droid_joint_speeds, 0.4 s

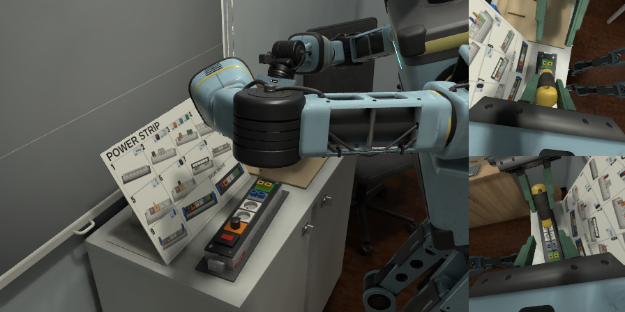R joints 65 50 -53 125 -100 54 -13, 422 -80 251, 21 76 -62, 96 -27 0, 46. L joints 114 29 -103 99 -63 55 -49, 448 8 248, -15 -51 -85, -95 31 -2, 33. Torso joints 473. Base. Camera 270 922 753, 19 -84 -51, -98 -21 -2

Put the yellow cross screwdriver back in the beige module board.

[0.02, -0.07, -0.02, -0.03, -0.05, 0.02, 0.04, 0.58, -0.04, -0.01, 0.02, 0.01, 0.02, -0.09, 0.07, 1.00, 0.000, 0.000, 0.000, 0.000]
